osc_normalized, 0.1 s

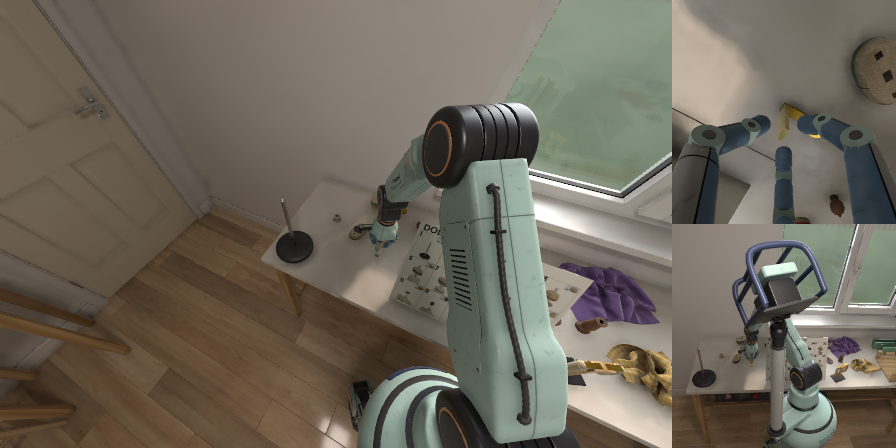R 482 -3 75, -1 0 -100, 89 -46 0, 32, tips 0 -24 147, 21 12 147, -21 12 147. Base. Camera 45 203 790, 61 -6 -79, -10 -99 0

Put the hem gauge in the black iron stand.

[0.001, -0.001, -0.025, 0.000, 0.000, 0.000, 0.55, 0.000, 0.000, 0.000, 0.000, 0.000, 0.000, 0.000, 0.000, 0.000, 0.000, 0.000, 0.000]
